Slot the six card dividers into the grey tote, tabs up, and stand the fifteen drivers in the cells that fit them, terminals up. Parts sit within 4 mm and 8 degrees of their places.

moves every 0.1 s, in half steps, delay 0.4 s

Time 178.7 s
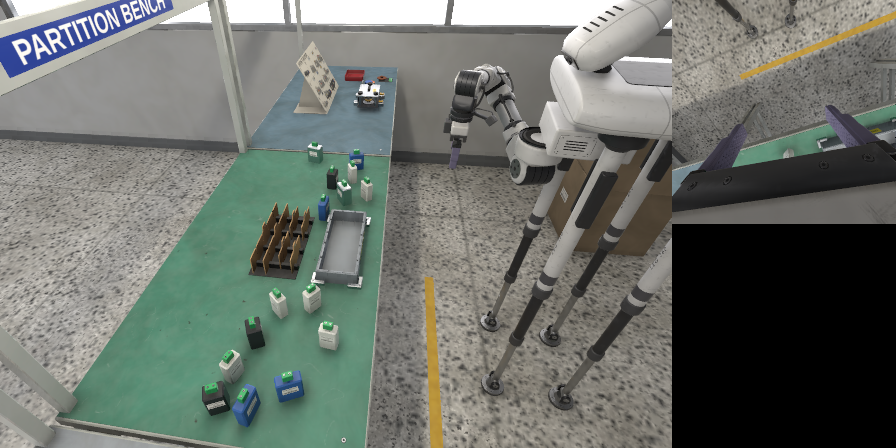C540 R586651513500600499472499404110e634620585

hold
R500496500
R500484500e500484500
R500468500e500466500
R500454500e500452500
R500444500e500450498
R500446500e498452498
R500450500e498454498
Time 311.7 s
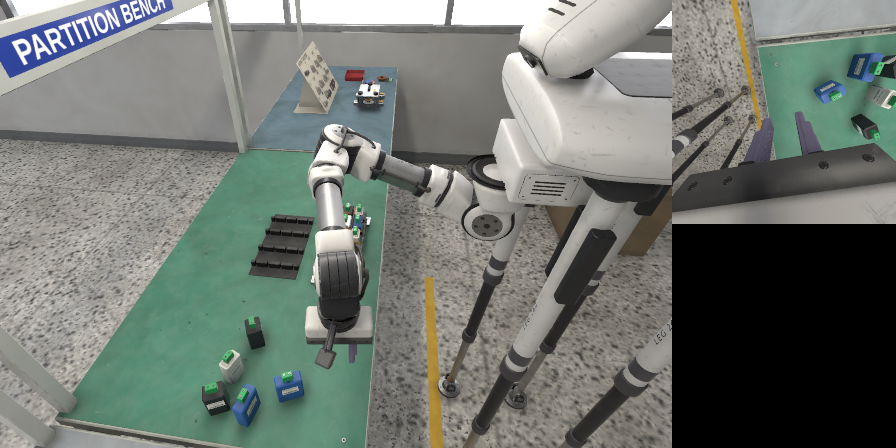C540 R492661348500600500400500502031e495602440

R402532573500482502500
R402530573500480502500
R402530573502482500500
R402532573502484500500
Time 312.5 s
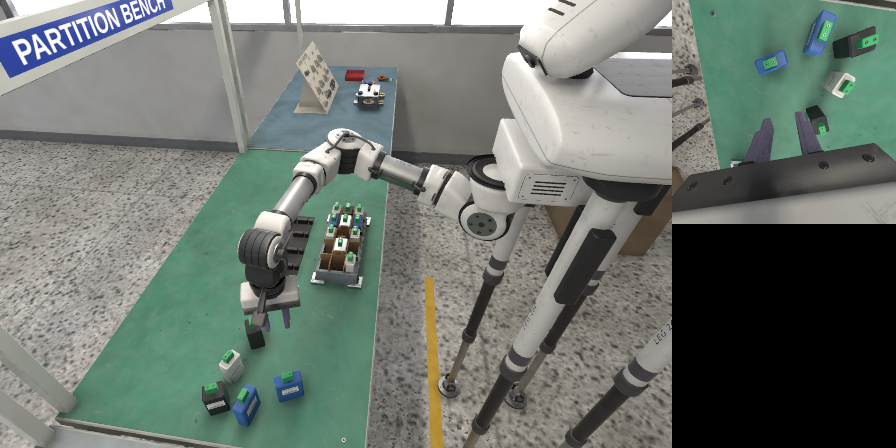C540 R453674378501600500402501479031e498613455

R474530517
R490518508
R496508502
hold
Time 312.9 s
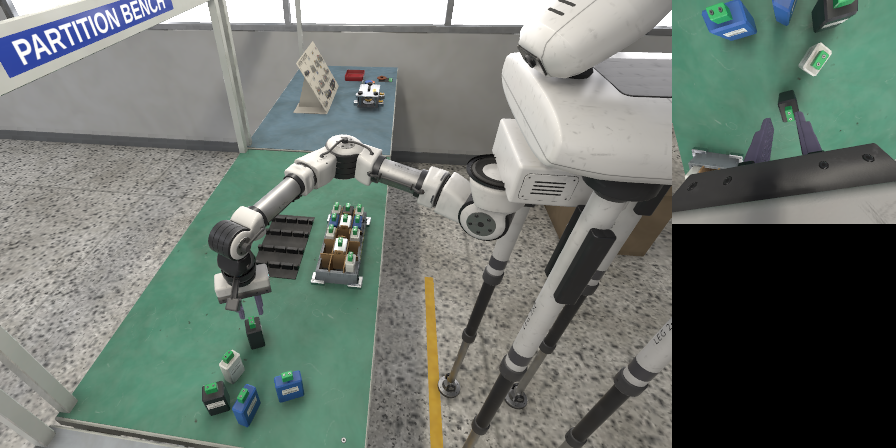C540 R440680388500600500404500472031e498618457

hold
R508512502500498500500
R514524502
R512536502
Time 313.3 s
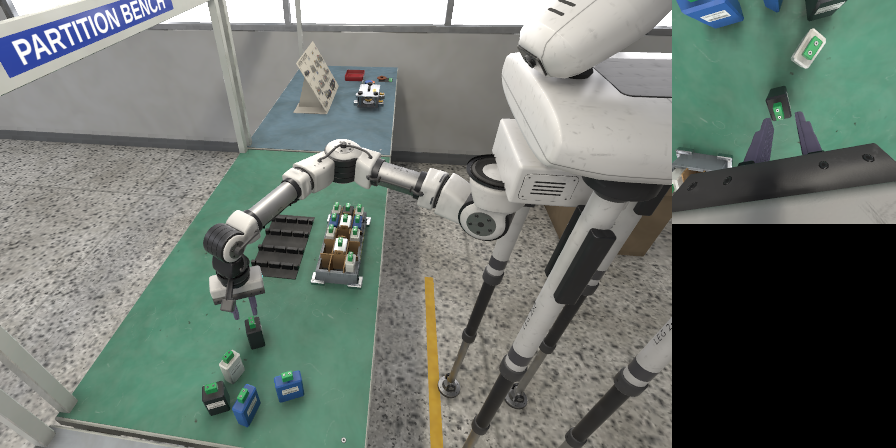C540 R438683389500600500404500472031e498619457

R506538500
R502532500
R500524500500500500469
hold
hold
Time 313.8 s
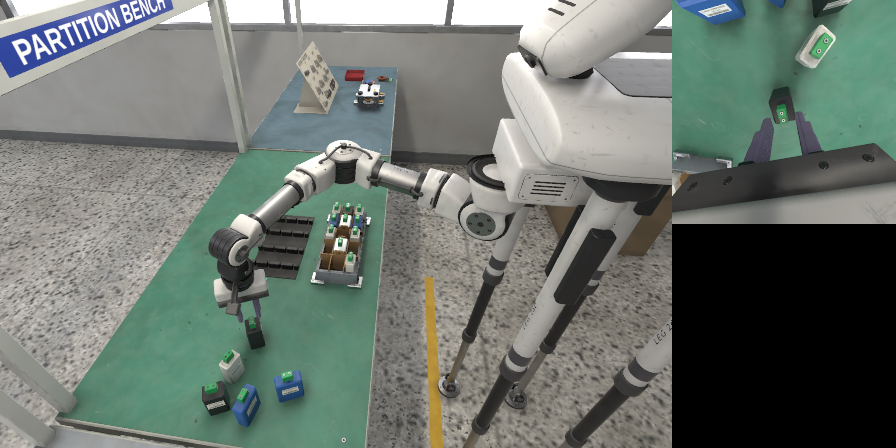C540 R439688389500600500404500472031e498622458

hold
hold
hold
R500496500
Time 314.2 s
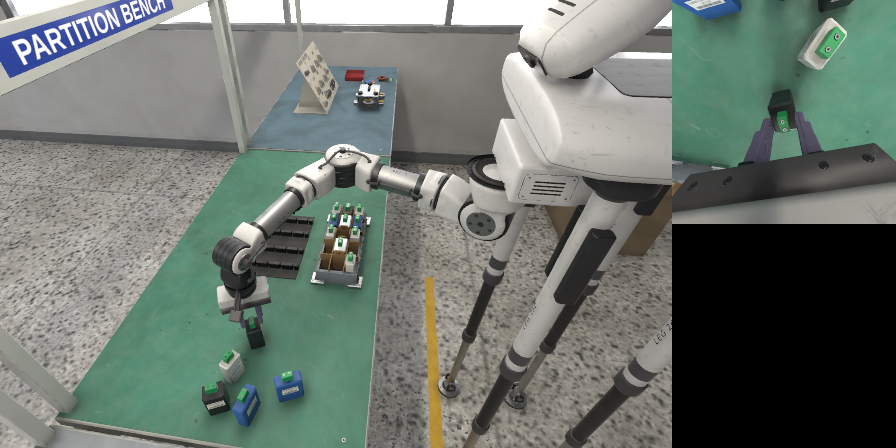C540 R440692389500600500404500472023e498624458

R500476500
R500450500
R500420500
R504402504
R513388520500502500500
